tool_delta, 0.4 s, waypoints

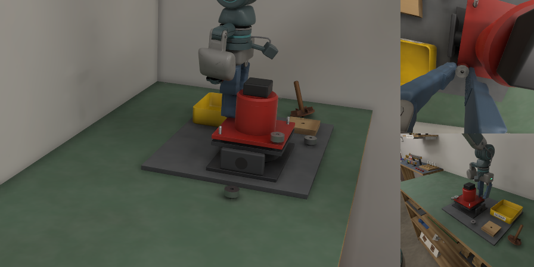R 77 401 1176, 0 100 0, -40 -1 -92, 24. Camera 488, 1 36 93, 100 -4 0

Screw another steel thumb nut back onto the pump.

R494489500500500597476
